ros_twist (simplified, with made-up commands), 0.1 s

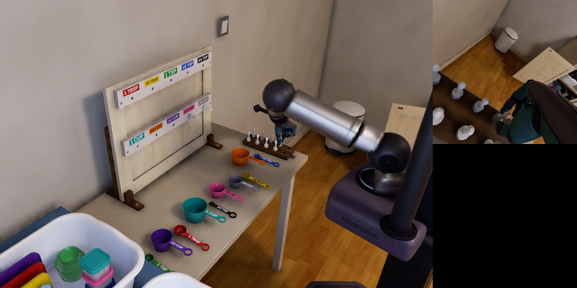R 577 -223 46, 0 0 -100, 18 -98 0, 4, tips 15 33 124, 16 61 125, 6 43 74, -10 40 66, -21 39 59. Base. Camera -231 987 904, 60 -60 -52, -70 -71 1

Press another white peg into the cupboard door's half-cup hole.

twist: {linear: {x: 0.000, y: 0.000, z: 0.000}, angular: {x: 0.00, y: 0.00, z: 0.00}}
gripper: {position: 0.000}
thumb: {thumb_x: 0.000, thumb_y: 0.000, thumb_z: 0.000}
index: {index_x: 0.001, index_y: -0.010, index_z: 0.000}
middle: {middle_x: 0.000, middle_y: 0.000, middle_z: 0.000}
ring: {ring_x: 0.000, ring_y: 0.000, ring_z: 0.000}
little: {little_x: 0.000, little_y: 0.000, little_z: 0.000}
cmd_vel: {linear: {x: 0.000, y: 0.000}, angular: {z: 0.00}}
